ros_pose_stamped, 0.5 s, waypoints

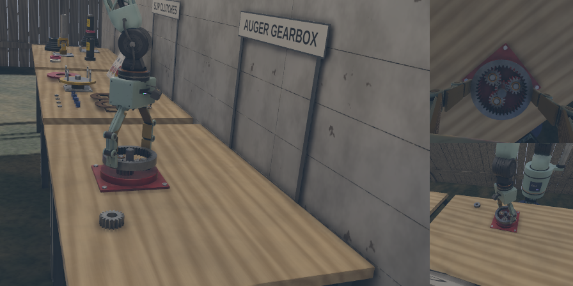R 663 -213 67, 0 1 -100, -72 -69 0, 158. Camera 393 -1559 546, 35 89 -29, 93 -34 10
pose: {position: {x: 0.6629, y: -0.2128, z: 0.0665}, orientation: {x: -0.919, y: 0.393, z: 0.001, w: 0.003}}
gripper: {position: 0.1584}

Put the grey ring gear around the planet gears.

pose: {position: {x: 0.6627, y: -0.2127, z: 0.0590}, orientation: {x: -0.921, y: 0.390, z: 0.001, w: 0.002}}
gripper: {position: 0.1487}
